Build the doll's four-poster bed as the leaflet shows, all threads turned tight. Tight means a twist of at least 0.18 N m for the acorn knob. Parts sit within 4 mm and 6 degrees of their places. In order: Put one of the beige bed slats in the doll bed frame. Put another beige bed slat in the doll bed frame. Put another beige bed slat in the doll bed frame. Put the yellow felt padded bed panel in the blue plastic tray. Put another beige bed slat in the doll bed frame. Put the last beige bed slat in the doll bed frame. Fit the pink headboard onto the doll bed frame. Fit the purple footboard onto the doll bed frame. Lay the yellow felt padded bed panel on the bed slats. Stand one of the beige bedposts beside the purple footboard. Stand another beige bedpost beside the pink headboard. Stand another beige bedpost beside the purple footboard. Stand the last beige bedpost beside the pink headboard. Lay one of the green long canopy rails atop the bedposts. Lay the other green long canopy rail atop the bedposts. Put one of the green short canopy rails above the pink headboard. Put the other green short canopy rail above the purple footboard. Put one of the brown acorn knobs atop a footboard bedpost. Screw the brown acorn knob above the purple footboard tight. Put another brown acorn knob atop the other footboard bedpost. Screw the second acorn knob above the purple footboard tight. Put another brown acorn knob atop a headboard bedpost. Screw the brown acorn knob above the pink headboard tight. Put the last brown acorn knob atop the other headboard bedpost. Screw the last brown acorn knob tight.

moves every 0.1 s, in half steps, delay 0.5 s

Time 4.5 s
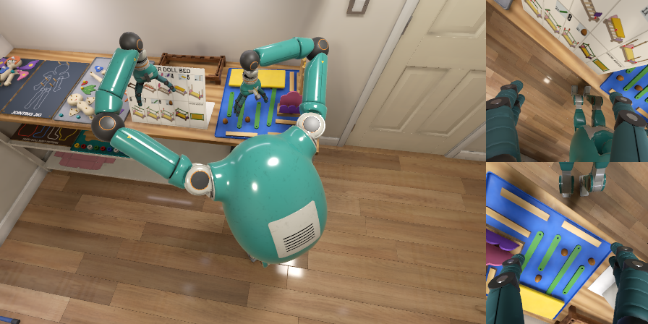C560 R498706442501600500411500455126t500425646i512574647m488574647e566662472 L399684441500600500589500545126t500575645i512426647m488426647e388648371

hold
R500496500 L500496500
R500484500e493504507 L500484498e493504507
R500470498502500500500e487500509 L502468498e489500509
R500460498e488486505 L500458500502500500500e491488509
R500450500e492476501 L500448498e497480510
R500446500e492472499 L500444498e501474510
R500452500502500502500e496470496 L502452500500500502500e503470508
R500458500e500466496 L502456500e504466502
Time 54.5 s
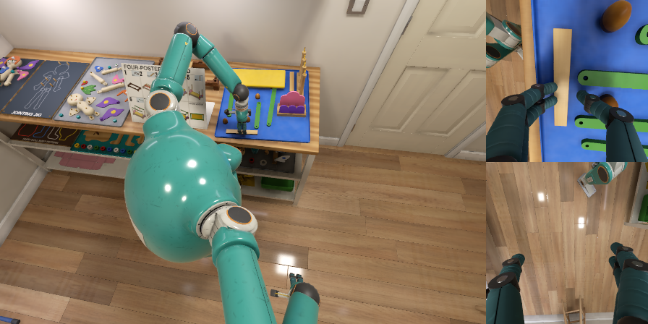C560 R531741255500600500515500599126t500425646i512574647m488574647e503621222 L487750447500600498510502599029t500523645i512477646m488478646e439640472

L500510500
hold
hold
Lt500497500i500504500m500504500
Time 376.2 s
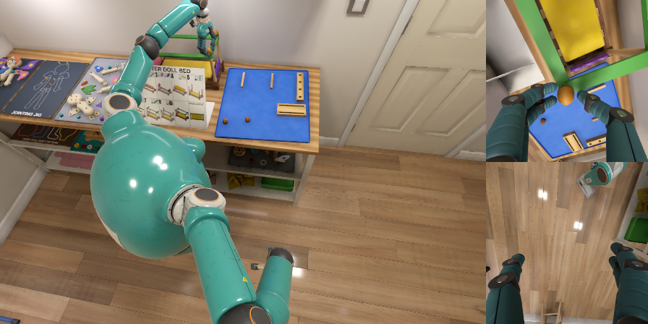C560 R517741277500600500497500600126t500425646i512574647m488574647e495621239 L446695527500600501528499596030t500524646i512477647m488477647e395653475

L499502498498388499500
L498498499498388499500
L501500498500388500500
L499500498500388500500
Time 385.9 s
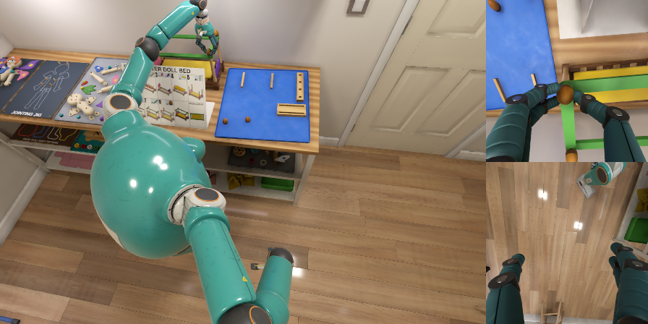C560 R517741277500600500497500600126t500425646i512574647m488574647e495621239 L446696527500600501412499548016t500516644i512483646m488483645e395655475

L502500501500610500500t500478490i500520492m500519493
L502500499502610499500
L502500499502612499500
L502500499501612502500t500479490i500518492m500517493
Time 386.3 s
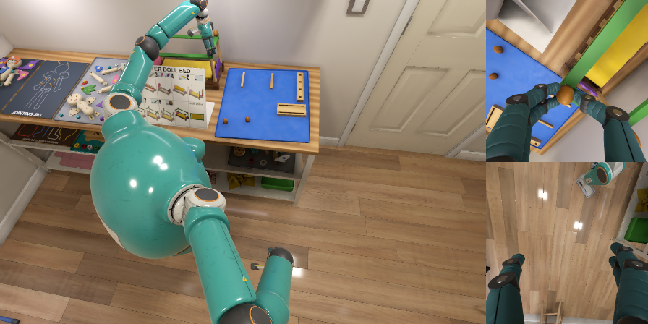C560 R517741277500600500497500600126t500425646i512574647m488574647e495621239 L446696527500600500476499597016t500516644i512483646m488483645e396654475

L504500499501612502500t500480491i500517493m500516494
L503500497500612500500t500481491m500515494
L501500498500612500500
L499500498502612499500t500481492i500516494m500515495
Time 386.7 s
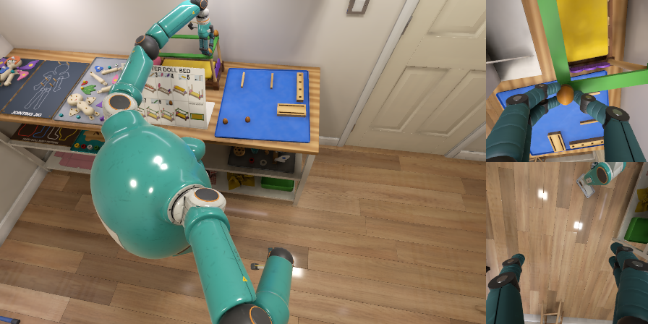C560 R517741277500600500497500600126t500425646i512574647m488574647e495621239 L447696527500600501555499583016t500517644i512483646m488484646e395653475

L499502498502612499500
L499502498502612501500
L499502498501610502500
L499502498501610502500t500482492m500514495
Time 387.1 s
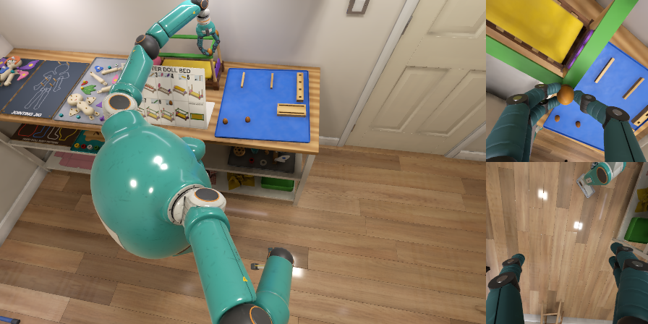C560 R517741277500600500497500600126t500425646i512574647m488574647e495621239 L447696527500600500599500515016t500517644i512483646m488483646e396652475

L499502498500612500500t500483492i500515494
L498502499502612499500t500483493m500513495
L498502499502612499500
L498502499500612500500
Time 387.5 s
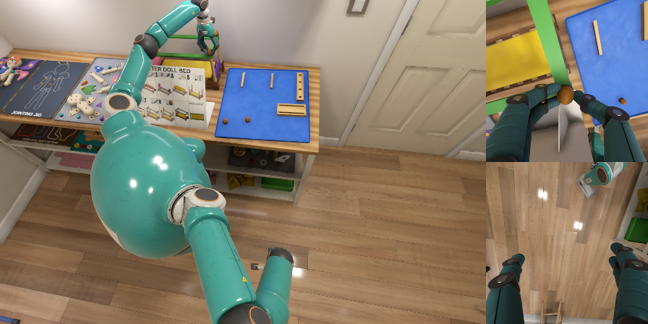C560 R517741277500600500497500600126t500425646i512574647m488574647e495621239 L447696526500600500578500437017t500517644i512483646m488483646e395652475

L498502499501612502500
L498502501501604502500
L498502501500566500500
hold
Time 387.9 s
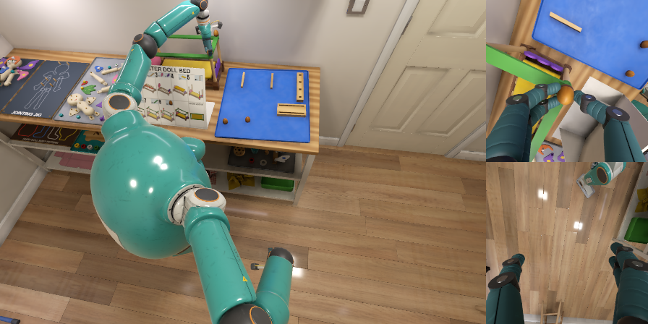C560 R517741277500600500497500600126t500425646i512574647m488574647e495621239 L447696526500600501495501400017t500517644i512483646m488483646e394651475

hold
L500502500500500500500
hold
L500502500500498500500t500487495i500511496m500510497
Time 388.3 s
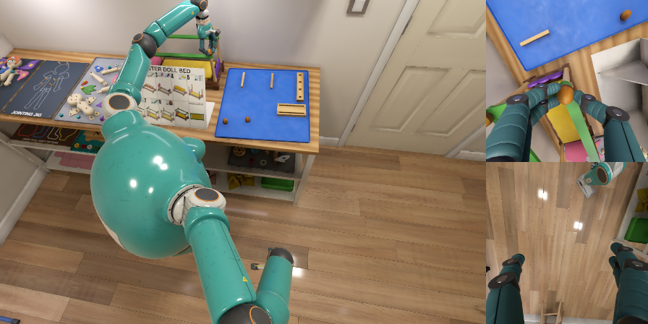C560 R517741277500600500497500600126t500425646i512574647m488574647e495621239 L446696526500600500441500420017t500517644i512483646m488483646e394651475

L502502499500494500500t500496499i500504499m500504499
L502502499500482500500t500501500i500499500m500499500
L502502501500444500500t500502500i500498500m500498500
L502502501500408500500t500503500i500497500m500497500e504510499
L502500501499390498500t500503500i500497500
L502498499499388498500m500498500
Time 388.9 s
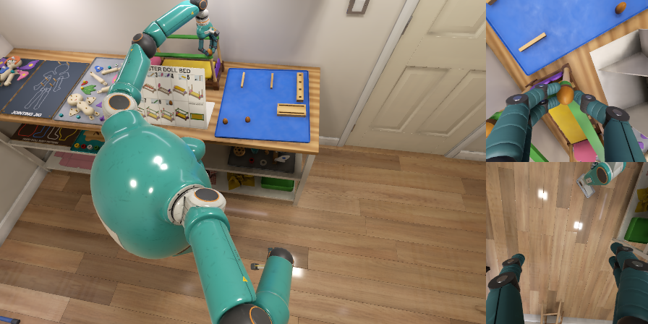C560 R517741277500600500497500600126t500425646i512574647m488574647e495621239 L446696526500600500440500420017t500517644i512483646m488483646e394651475

L502500499498388501500
L502500501498388501500t500501500i500499500
L501500502500388500500t500502500m500498500
L499500502500388500500i500499500
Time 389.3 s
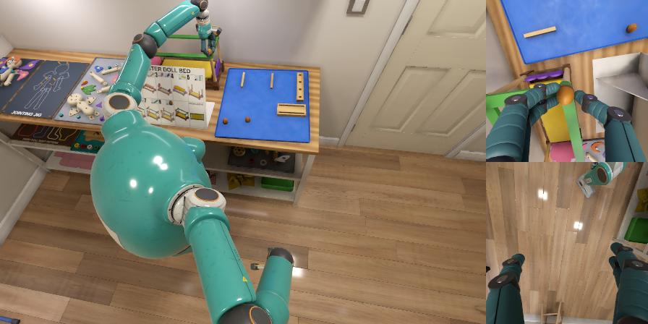C560 R517741277500600500497500600126t500425646i512574647m488574647e495621239 L447696526500600501494501400024t500520645i512479646m488480646e394652475

L499500502499388498500
L501500502499388498500
L499500502500388500500
L499500502498388501500
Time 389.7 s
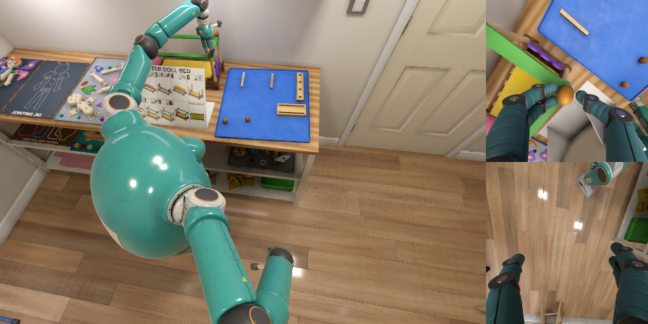C560 R517741277500600500497500600126t500425646i512574647m488574647e495621239 L447696526500600500562500422026t500522645i512478647m488479646e395652475

L499500502498388501500t500501501
L501500502500390500500
L500500500500390500500
L498500501499388498500
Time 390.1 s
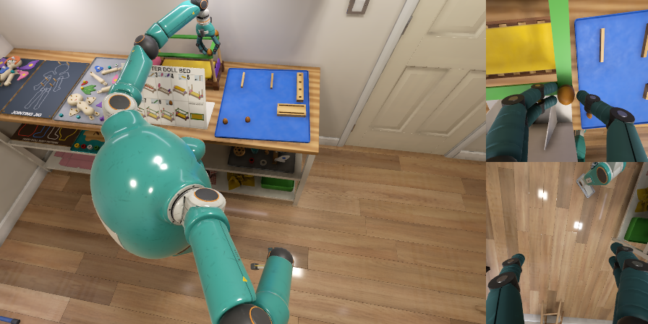C560 R517741277500600500497500600126t500425646i512574647m488574647e495621239 L447696527500600500600500494029t500523645i512477647m488477646e395653475

L498500501499388498500
L498500501500388500500
L498500499498388501500e502510499
L499500498498388499500
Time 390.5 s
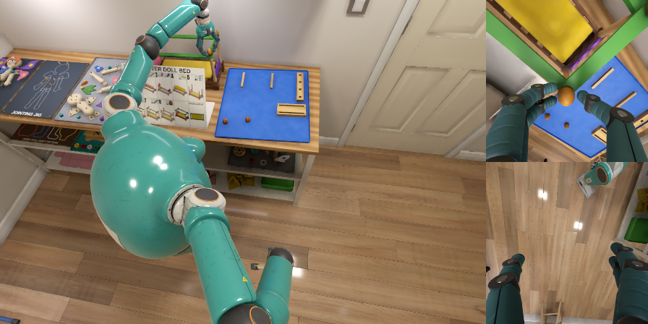C560 R517741277500600500497500600126t500425646i512574647m488574647e495621239 L447696527500600500572500569030t500524646i512477647m488477646e396653475

L498502499500388500500
L498500499500388500500
L499500498499388498500
L499500498498388499500
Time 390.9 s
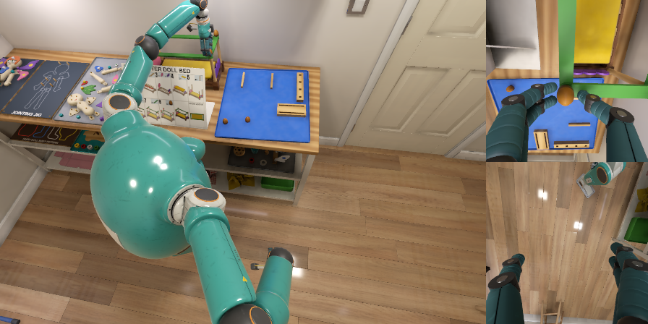C560 R517741277500600500497500600126t500425646i512574647m488574647e495621239 L446696527500600501497499600030t500524646i512477647m488477646e396654475

L499500498498388501500
L501500498500388500500
L501500498499390498500
L499500498499396498500
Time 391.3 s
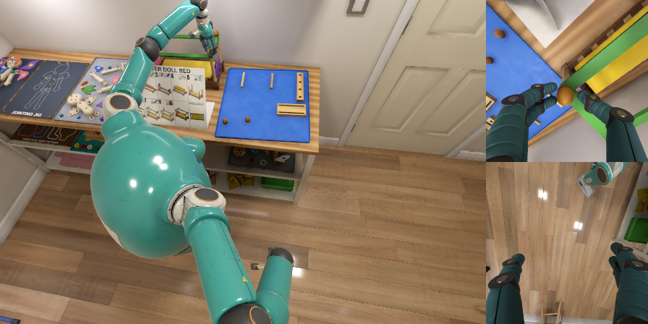C560 R517741277500600500497500600126t500425646i512574647m488574647e495621239 L446696527500600501423500564030t500524646i512477647m488477646e395655475

L500500500498434501500
hold
L500498500500496500500
L500500500
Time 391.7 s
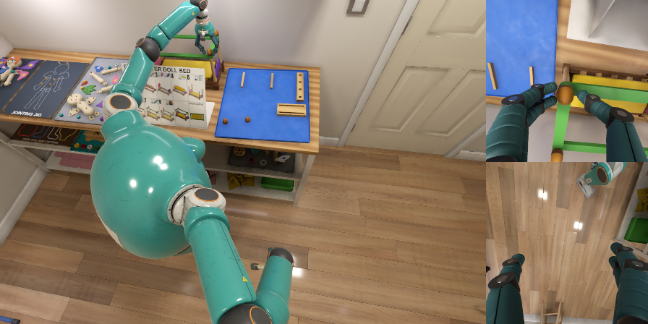C560 R517741277500600500497500600126t500425646i512574647m488574647e495621239 L446696526500600501401500487030t500524646i512477647m488477646e395656475

hold
Lt500495500i500504500m500503500
L500500500500502500500t500494500i500505500m500504500
L500500500500504500500t500494500i500505500m500504500
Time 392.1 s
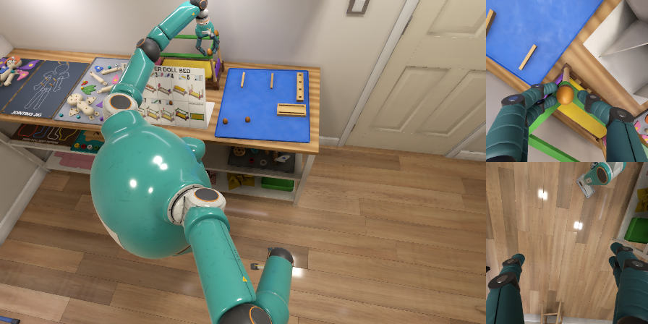C560 R517741277500600500497500600126t500425646i512574647m488574647e495621239 L446696526500600500414500449030t500524646i512477647m488477646e395656475

L498500501500508500500i500504500m500504500
L498500501500520500500t500494498i500504499m500503499
L498500501500556500500t500485494i500511496m500510497
L498500501502590499500t500478489i500516493m500516494
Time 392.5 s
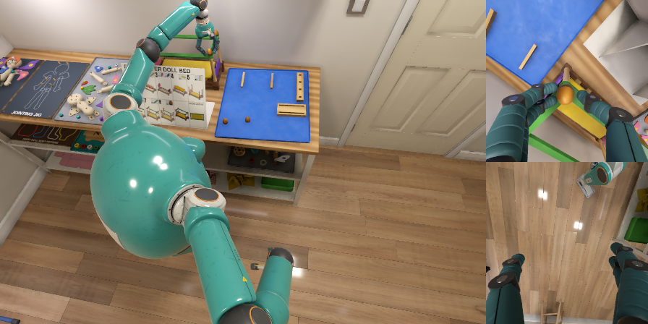C560 R517741277500600500497500600126t500425646i512574647m488574647e495621239 L446696526500600500414500450025t500521646i512480647m488479646e395656475

L499498502502606499500t500482492i500514495m500514495
L501498502501612502500t500484493
L501498502501612502500t500485494i500513496
L502498501500612500500i500512496m500513496
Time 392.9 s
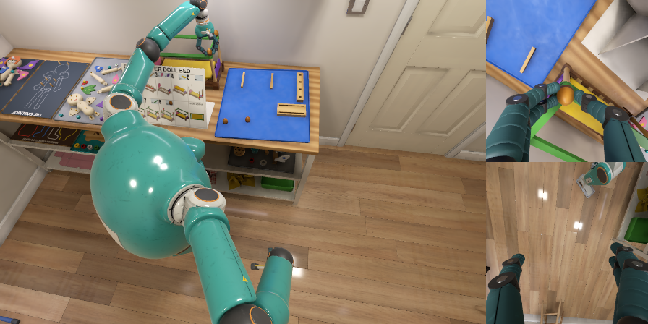C560 R517741277500600500497500600126t500425646i512574647m488574647e495621239 L446696526500600500403500478018t500517645i512483646m488481646e395656475

L501498502500612500500t500485494m500512496
L502500501502612501500t500486494i500511496
L502500501502612501500t500487495i500510497m500511497
L502500501500612500500i500509497m500510497
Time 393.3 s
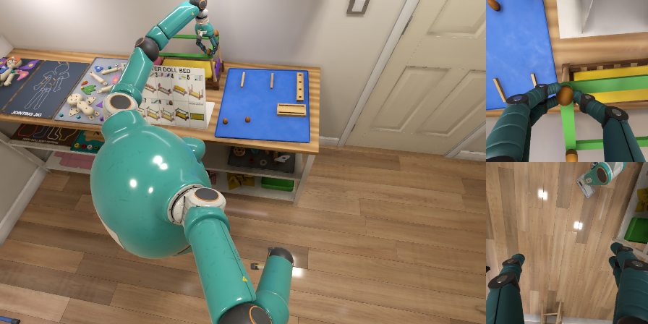C560 R517741277500600500497500600126t500425646i512574647m488574647e495621239 L446696527500600500412500547016t500516645i512484646m488482646e395655475

L502500499500612500500t500488495
L502500499502610499500m500509497
L502500499502610501500t500489496i500508497
L504500499502612501500
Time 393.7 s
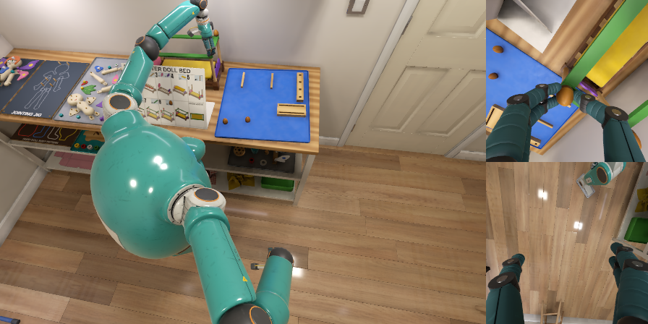C560 R517741277500600500497500600126t500425646i512574647m488574647e495621239 L446696527500600501476499597017t500517645i512484646m488482646e395654475

L504500499500612500500
L501500498500612500500m500508497
L501500498502612501500t500490496
L501500498502612501500
